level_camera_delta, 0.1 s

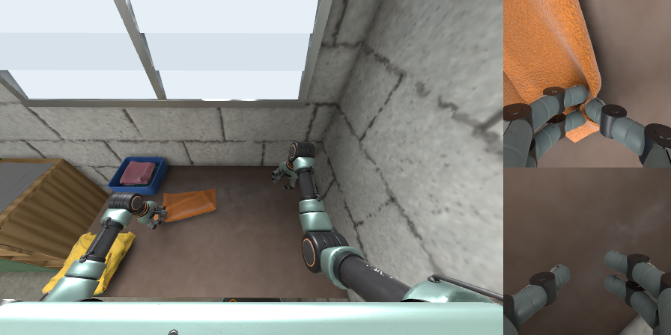R 138 651 447, -17 98 10, -69 -19 70, 29, tips 0 -24 146, 12 23 147, -12 23 147. L -412 737 310, 3 98 18, -12 18 -98, 0, tips 0 7 143, 12 -8 145, -12 -7 145. Base. Head 0 50. Camera 768, 0 77 64, 100 0 0

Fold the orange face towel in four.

R500500500500500500501t500500500i500500500m500501500 L500500500t500476485i500522489m500520489 B500500500 E500500
